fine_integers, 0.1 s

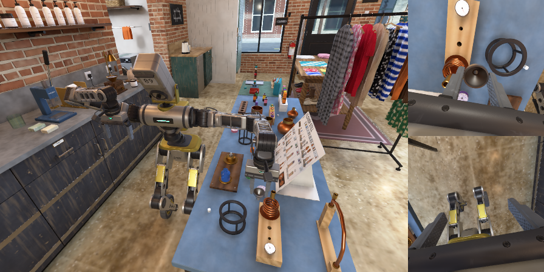R 315 -134 281, 0 0 -100, 0 -100 0, 110. L 460 516 188, 9 -1 -100, -11 -99 0, 41. Base. Camera 1010 453 751, -83 -21 -51, -22 97 -4
31461,-13437,28142,-31395,15,-3,11000,45970,51600,18833,31321,-1673,1351,4111,0,0,0

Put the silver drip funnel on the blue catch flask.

31458,-13440,28125,-31402,16,-13,11000,43251,47342,18944,31110,-3152,1265,3106,-24,-1,0
